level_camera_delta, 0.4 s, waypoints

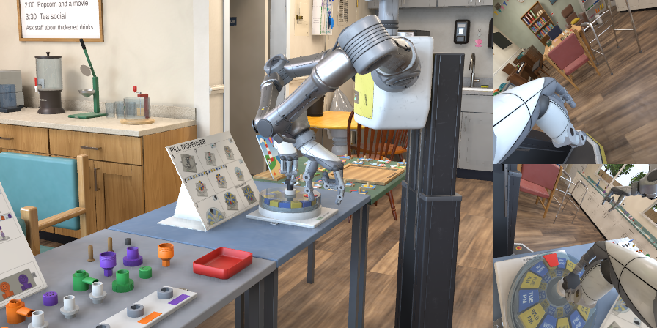R 157 473 2087, 1 100 1, 13 1 -99, 18, tips 15 26 134, 17 73 135, 7 48 67, -12 47 60. L 205 396 1542, 1 100 0, -91 0 42, 35, tips 13 -15 134, 16 -86 135, 7 -47 80, -11 -43 71. Base. Camera 600, 0 20 98, 100 0 0

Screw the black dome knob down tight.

R500500501499516501485t502527491i503472490m500500500r500499500 L500500501t500500500i500500500m500499499r500500500 B500500500
